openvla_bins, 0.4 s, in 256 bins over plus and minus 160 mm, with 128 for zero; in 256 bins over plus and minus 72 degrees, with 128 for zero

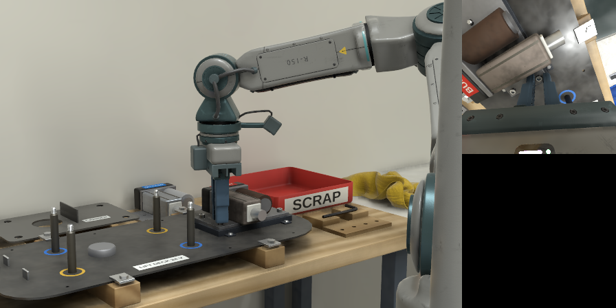R -17 97 1228, 1 98 18, 22 18 -96, 13. Camera 1192, 0 -98 -19

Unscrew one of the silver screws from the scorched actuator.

128 130 128 128 126 128 0
